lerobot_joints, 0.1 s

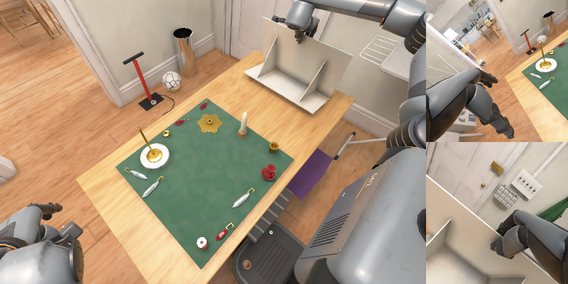R joints 90 91 -94 78 -127 87 -87, 560 -607 263, 2 -30 -95, 5 -95 30, 0, tips 17 38 123, 24 52 124, 6 51 124, -13 50 121. L joints 3 82 25 121 79 -86 29, 500 413 346, 1 0 -100, -100 -1 -1, 96, tips 17 13 122, 29 -106 123, 6 -107 125, -18 -107 121. Torso joints 689. Camera 240 243 762, 39 -37 -84, -72 -70 -3
{"right_j1.pos": 90.4, "right_j2.pos": 91.4, "right_j3.pos": -93.6, "right_j4.pos": 78.0, "right_j5.pos": -126.6, "right_j6.pos": 87.3, "right_j7.pos": -87.0, "right_grip.pos": 0, "right_thumb_x.pos": 17.3, "right_thumb_y.pos": 38.1, "right_thumb_z.pos": 123.0, "right_index_x.pos": 23.9, "right_index_y.pos": 51.7, "right_index_z.pos": 124.5, "right_middle_x.pos": 5.6, "right_middle_y.pos": 51.1, "right_middle_z.pos": 123.9, "right_ring_x.pos": -12.8, "right_ring_y.pos": 49.8, "right_ring_z.pos": 121.3, "left_j1.pos": 3.5, "left_j2.pos": 82.0, "left_j3.pos": 25.0, "left_j4.pos": 121.2, "left_j5.pos": 78.9, "left_j6.pos": -85.9, "left_j7.pos": 28.8, "left_grip.pos": 100, "left_thumb_x.pos": 16.9, "left_thumb_y.pos": 12.6, "left_thumb_z.pos": 122.0, "left_index_x.pos": 29.1, "left_index_y.pos": -106.0, "left_index_z.pos": 123.5, "left_middle_x.pos": 5.6, "left_middle_y.pos": -106.9, "left_middle_z.pos": 124.6, "left_ring_x.pos": -18.0, "left_ring_y.pos": -107.0, "left_ring_z.pos": 121.0, "t1.pos": 689.4}

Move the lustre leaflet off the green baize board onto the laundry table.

{"right_j1.pos": 90.1, "right_j2.pos": 90.3, "right_j3.pos": -94.6, "right_j4.pos": 83.3, "right_j5.pos": -131.1, "right_j6.pos": 90.8, "right_j7.pos": -81.1, "right_grip.pos": 0, "right_thumb_x.pos": 21.0, "right_thumb_y.pos": 66.4, "right_thumb_z.pos": 109.7, "right_index_x.pos": 21.9, "right_index_y.pos": 33.0, "right_index_z.pos": 114.8, "right_middle_x.pos": 5.6, "right_middle_y.pos": 44.5, "right_middle_z.pos": 119.6, "right_ring_x.pos": -12.8, "right_ring_y.pos": 47.9, "right_ring_z.pos": 120.5, "left_j1.pos": 3.6, "left_j2.pos": 82.2, "left_j3.pos": 24.9, "left_j4.pos": 121.3, "left_j5.pos": 78.9, "left_j6.pos": -85.9, "left_j7.pos": 29.0, "left_grip.pos": 100, "left_thumb_x.pos": 16.8, "left_thumb_y.pos": 12.6, "left_thumb_z.pos": 122.0, "left_index_x.pos": 29.1, "left_index_y.pos": -106.0, "left_index_z.pos": 123.5, "left_middle_x.pos": 5.6, "left_middle_y.pos": -106.9, "left_middle_z.pos": 124.6, "left_ring_x.pos": -18.0, "left_ring_y.pos": -107.0, "left_ring_z.pos": 121.0, "t1.pos": 689.1}
